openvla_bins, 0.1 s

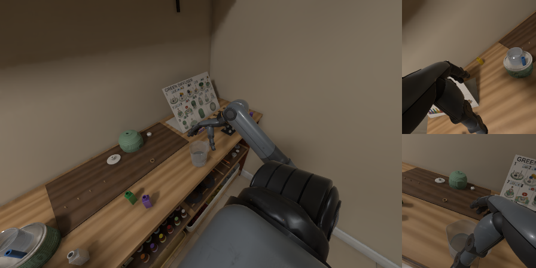R 2 35 637, -27 89 36, -75 -43 50, 96, tips 17 -23 117, 30 116 118, 6 116 120, -19 115 116. L -565 340 91, 0 75 66, 75 43 -49, 96, tips 17 13 122, 29 -106 123, 6 -107 125, -18 -107 121. Base. Head -49 42. Camera 606, 0 -75 -67

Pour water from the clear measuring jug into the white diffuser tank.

126 136 134 129 127 126 255 128 127 128 128 128 128 128 128 128 128 128 128 128 128 128 128 128 128 255 128 128 128 128 128 128 128 128 128 128 128 128 128 128 128 128 128
